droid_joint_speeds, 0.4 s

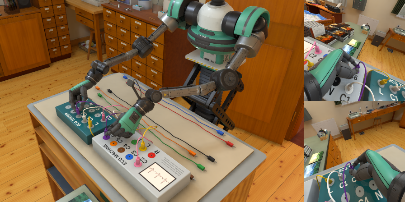R joints 51 17 -28 57 22 -40 73, 759 -177 919, 46 58 -68, 78 -63 -1, 0, tips 18 36 124, 16 57 125, 7 45 63, -10 43 56, -22 42 51. L joints 57 7 -39 52 10 -39 90, 760 47 926, 45 -61 -65, -80 -60 0, 0, tips 16 -37 124, 16 -59 125, 7 -45 63, -10 -43 56, -22 -41 51. Torso joints 285. Camera 1235 738 1613, -60 -58 -55, -70 71 2

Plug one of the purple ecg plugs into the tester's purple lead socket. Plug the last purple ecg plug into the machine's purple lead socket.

[0.00, 0.00, 0.00, -0.02, 0.00, 0.02, -0.01, 1.00, 0.000, 0.000, 0.000, 0.000, 0.000, 0.000, 0.000, 0.000, 0.000, 0.000, 0.000, 0.000, 0.000, 0.000, 0.000, 0.00, -0.01, 0.00, -0.02, 0.00, 0.02, 0.00, 1.00, 0.000, 0.000, 0.000, 0.000, 0.000, 0.000, 0.000, 0.000, 0.000, 0.000, 0.000, 0.000, 0.000, 0.000, 0.000, -0.001]
